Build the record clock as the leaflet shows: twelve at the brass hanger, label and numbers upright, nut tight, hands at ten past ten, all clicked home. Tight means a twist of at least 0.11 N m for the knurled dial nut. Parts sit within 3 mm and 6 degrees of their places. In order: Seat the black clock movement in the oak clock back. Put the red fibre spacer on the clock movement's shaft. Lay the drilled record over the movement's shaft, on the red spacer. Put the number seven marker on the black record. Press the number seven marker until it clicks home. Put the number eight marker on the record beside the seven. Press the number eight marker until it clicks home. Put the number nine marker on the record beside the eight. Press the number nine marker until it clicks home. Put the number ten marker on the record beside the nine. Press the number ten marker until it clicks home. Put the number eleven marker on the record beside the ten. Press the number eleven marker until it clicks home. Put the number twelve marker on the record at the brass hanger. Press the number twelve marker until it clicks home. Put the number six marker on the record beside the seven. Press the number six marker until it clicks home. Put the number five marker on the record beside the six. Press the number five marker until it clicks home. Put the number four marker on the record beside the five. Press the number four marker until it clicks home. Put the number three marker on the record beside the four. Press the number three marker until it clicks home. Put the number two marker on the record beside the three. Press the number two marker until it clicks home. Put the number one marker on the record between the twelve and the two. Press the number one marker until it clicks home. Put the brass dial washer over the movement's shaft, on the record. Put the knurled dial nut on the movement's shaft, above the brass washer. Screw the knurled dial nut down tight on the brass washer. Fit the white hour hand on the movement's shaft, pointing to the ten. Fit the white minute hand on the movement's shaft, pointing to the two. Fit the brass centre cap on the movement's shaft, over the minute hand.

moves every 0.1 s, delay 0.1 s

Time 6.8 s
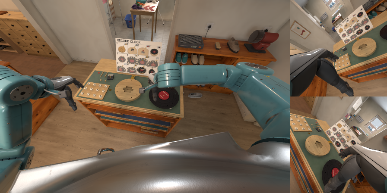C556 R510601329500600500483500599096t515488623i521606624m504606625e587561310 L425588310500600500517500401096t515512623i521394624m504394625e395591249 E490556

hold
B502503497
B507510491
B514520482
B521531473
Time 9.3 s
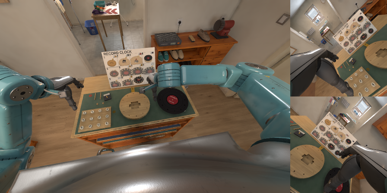C556 R510601329500600500483500599096t515488623i521606624m504606625e587561310 L425588310500600500517500401096t515512623i521394624m504394625e394591249 E490556

R499507500e499519496 L499507500e499506500
R500513500e497532495 L500513500e498513501
R500520500e497540494 L501520500e498519501
R500526501e497543493 L500525501e498523499
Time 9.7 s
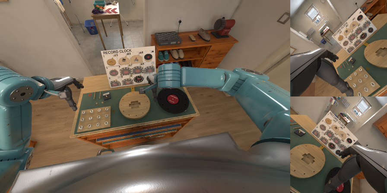C556 R510602329500600500483500599096t515488623i521606624m504606625e587564309 L425588310500600500517500401096t515512623i521394624m504394625e394590248 E490556

R500529500e497543493 L500528501e498524496
R500525500e497537495 L500525500e499523498
R500521500e497533497 L500522500e499521500
R500521500e497531498 L500521500e498520501
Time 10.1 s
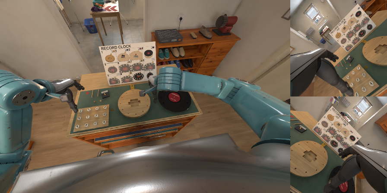C556 R510603327500600500483500599096t515488623i521606624m504606625e586572304 L426590308500600500517500401096t515512623i521394624m504394625e394591246 E490556

R500522500e496532498 L500521500e497519502
R500520500e496532498 L499520501e496519503
R500521500e496532498 L499522502499500500500e496519503
R500521500e495532497 L500524502e497520503
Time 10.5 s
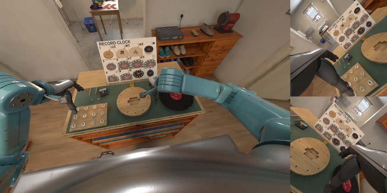C556 R510603326500600500483500599096t515488623i521606624m504606625e585576302 L426590307500600500517500401096t515512623i521394624m504394625e393590244 E490556

R500522500e495534496 L500526502498500499500e499522502
R500520500e494534496 L499525502e500523502
R500517500e492534497 L499521502499500500500e500522505
R500512500e490531497 L500514501e500517508
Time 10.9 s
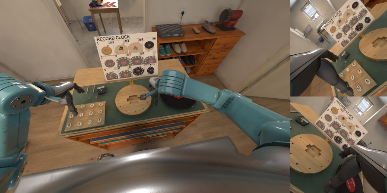C556 R511603323500600500483500599096t515488623i521606624m504606625e583581298 L426591305501600498517498401096t515512623i521394624m504394625e393590243 E490556

R500505500e492520496
Re495508497 L500502500
hold
hold
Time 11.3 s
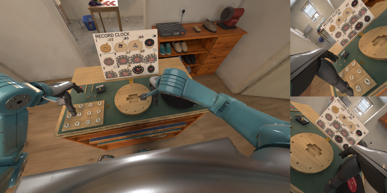C556 R511601322500600500483500599096t515488623i521606624m504606625e580586296 L426590305500600498517498401096t515512623i521394624m504394625e393591244 E490556

hold
E502500
E514499
E532497
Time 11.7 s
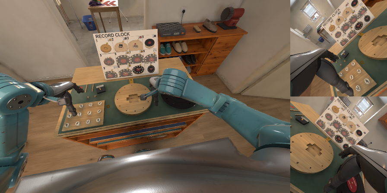C556 R511601322500600500484500599096t515488623i521606624m504606625e580586295 L426590305500600498516498401096t515512623i521394624m504394625e393591244 E491556

E541496
E533496
hold
hold
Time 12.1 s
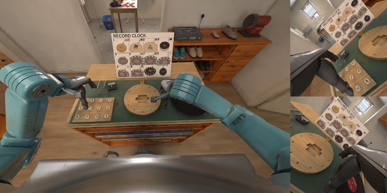C556 R524601319500600500498500600096t515488623i521606624m504606625e589587282 L438591315500600498502498400096t515512623i521394624m504394625e396591260 E499555

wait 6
Li501500500m501500500
Li502500500
Li502500500m502500500
hold
hold
hold
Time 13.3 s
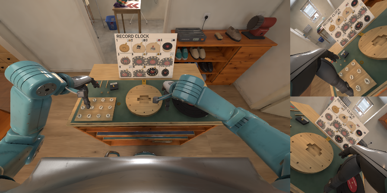C555 R525601319500600500500500600096t515488623i521606624m504606625e589587281 L439591316500600498500498400096t515512623i523394624m506394625e396591261 E500555

hold
R507498503500497500500 L501503506500497500500t500498501i500505501m500502500e497496503
R515496508500493500500 L502508515500494500500t500493501i500511501m500508500e494491507
R526494514500488500500 L503513528500490500500t500488501i501514501m500512500e495488513
R535492519500483500500 L504517538500487500500t500487501i501512500m500512500e505493518
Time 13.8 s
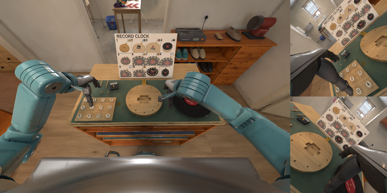C555 R530600321500600500493500600096t515488623i521606624m504606625e593585280 L440593320500600497506497400092t515508624i523404626m506399625e395589263 E500555

R542491522500480500500 L504521540501484500500i500511500m500512500
R544490523500479500500 L505523537501482500500i500511500m500512500
R541489521500480501500 L505524538501481500500t500497498i500511500m500512500
R536490519500483501500 L505524542502482501500t500492499i500505500m500511500
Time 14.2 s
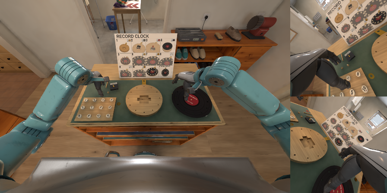C555 R547596330501600500464500593096t515488623i521606624m504606625e611575273 L441602336501600497530497405064t515496625i524419626m506415625e400589270 E500555

R527493514500487500500 L505524544502482501500t500490500i500504500m500505500
R518496510501492500500 L505523543502482500500t500489500m500504500
R508498505501496500500 L505521538501483500500i500506499m500504499
R503500501500499500500 L504519533501486501500t499500500i500501500m500502500
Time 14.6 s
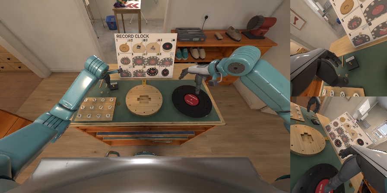C555 R557594336500600500449500586096t515488623i521606624m504606625e619568268 L443612354500600498554498416046t515485625i524424626m506424625e413590278 E500555

L503514525502490501500t500498500
L502509516502493500500t501489498i499504499m500505499
L502504507t500498500i500499500m500499500
Lt500501500m500498500
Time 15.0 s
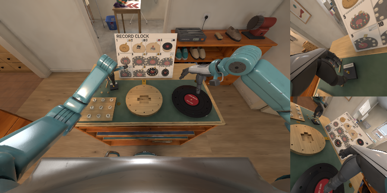C555 R557594336500600500449500586096t515488623i521606624m504606625e619568267 L444617363500600499565500424036t516478624i523428625m506428625e422588284 E500555

L501500500500500500500
Li500499500
L500500500
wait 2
L500506501t500495500i500505500m500504500
